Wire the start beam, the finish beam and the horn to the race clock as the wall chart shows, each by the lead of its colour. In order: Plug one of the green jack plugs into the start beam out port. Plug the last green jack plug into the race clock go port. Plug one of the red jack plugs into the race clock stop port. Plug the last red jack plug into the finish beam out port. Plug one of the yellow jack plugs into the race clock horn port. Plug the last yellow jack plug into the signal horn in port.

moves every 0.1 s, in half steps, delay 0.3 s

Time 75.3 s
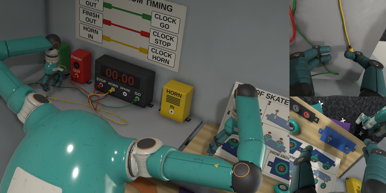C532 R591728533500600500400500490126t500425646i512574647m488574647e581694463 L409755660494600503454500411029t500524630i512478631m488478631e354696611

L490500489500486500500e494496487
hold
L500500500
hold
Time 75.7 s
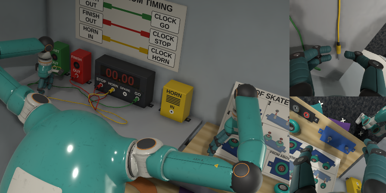C532 R591728533500600500400500490126t500425646i512574647m488574647e581694463 L402755653494600502484501401029t500524630i512478631m488478631e349693603

L500502500t500499500
L502518501498498499500t500496499i500503499m500502499
L503536502498496499500t500498500i500502500m500502500
L502544504498496499500t500497499i500503499m500503499
L502540501t500494497i500505498m500505498
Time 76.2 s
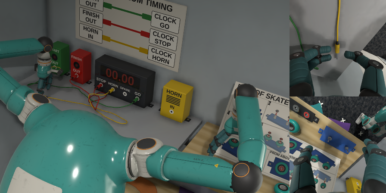C532 R591728533500600500400500490126t500425646i512574647m488574647e581694463 L402755652494600502486501401029t500523630i512478631m488478631e349693603

L502528501t500500499i500501500m500501500
L500518500t500502501i500499501m500499501
L500508500
Li500497502
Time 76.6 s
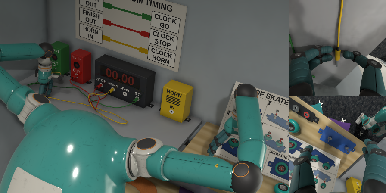C532 R591728533500600500400500490126t500425646i512574647m488574647e581694463 L403764653494600500489499401021t500519628i512481630m488481630e350694604

Li500497503m500498501
Lt500503502i500496503
Lt500498502i500501502m500503501
Lt500496502i500503502m500504501
Lt500496501
Lt500497501i500504501m500505500
Lt500497501i500504501m500505500
